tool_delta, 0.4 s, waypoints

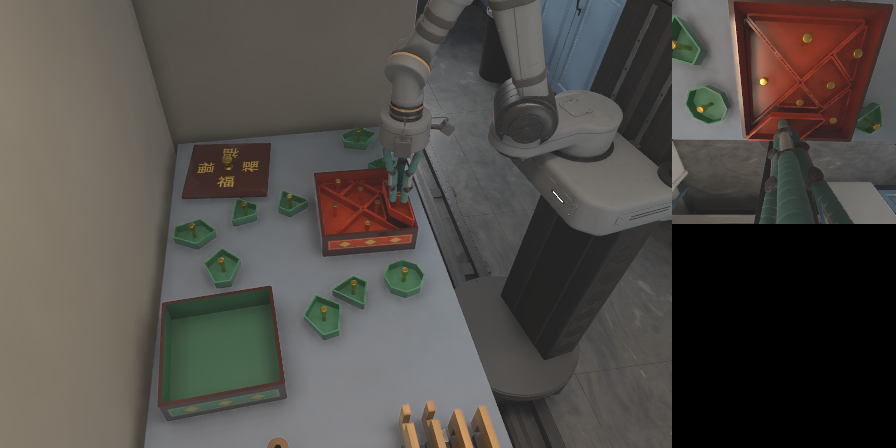R 137 759 809, 2 100 -8, -78 6 62, 12. Base. Camera 856, 0 73 69, 100 0 0

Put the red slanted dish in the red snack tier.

R498504534500500500497 B500500500
